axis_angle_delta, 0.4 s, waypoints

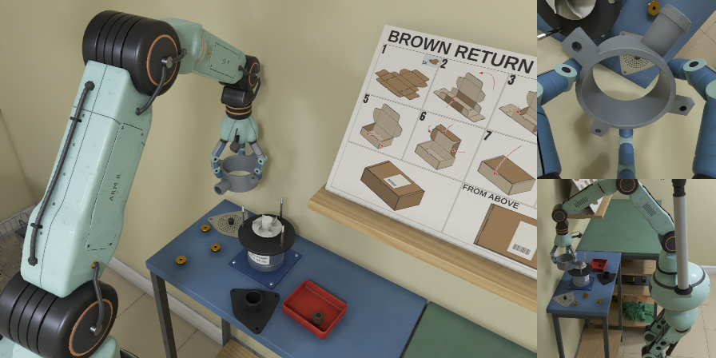R 514 109 229, 1 0 -100, -6 100 0, 91, tips 0 -55 147, 46 26 147, -46 26 146. Base. Camera -158 -442 834, 66 46 -59, 59 -81 4

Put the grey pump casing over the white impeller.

position: -3.3 -10.9 -0.1; rotation: -0.39 0.92 0.07 0.3; gripper: 7.7; thumb: 0.0 2.4 -0.3; index: -2.9 -1.7 -0.7; middle: 3.0 -1.7 -0.7
base: 0.0 0.0 0.0
